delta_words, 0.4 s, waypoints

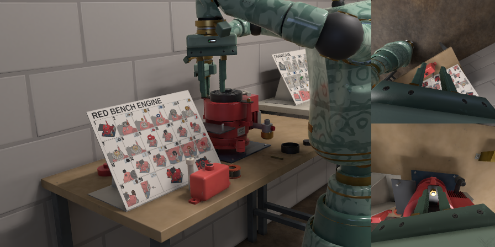R 65 284 1643, 0 100 0, 41 0 91, 22. L 55 152 958, -1 100 1, -100 -1 -3, 34. Base. Camera 1263, -1 24 97, 100 5 0

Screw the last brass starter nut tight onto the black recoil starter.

R right 1 tipaway 0 close 22 L right 0 cw 1 B500500501
